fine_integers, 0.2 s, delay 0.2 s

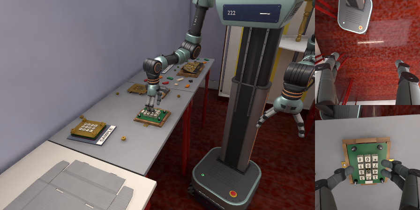R 412 -305 71, 1 0 -100, 95 31 1, 59, tips 0 -39 137, 12 38 138, -12 37 138. L 263 250 115, 0 0 -100, -21 98 0, 126, tips 0 75 145, 12 -74 147, -12 -74 147. Base. Camera 1011 319 621, -60 -60 -53, -68 73 -6
41247,-30504,7059,18402,25367,139,5889,0,-3864,13707,1152,3751,13832,-1151,3718,13788,26311,24980,11522,3349,-31229,-36,12610,0,7514,14544,1151,-7408,14653,-1151,-7408,14653,0,0,0

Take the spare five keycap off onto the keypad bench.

41531,-31537,6871,16901,26424,122,3281,0,-2664,12908,1152,2189,13091,-1151,2169,13096,26297,24989,11516,3348,-31228,-29,12610,0,7515,14544,1151,-7410,14652,-1152,-7410,14652,2,0,3
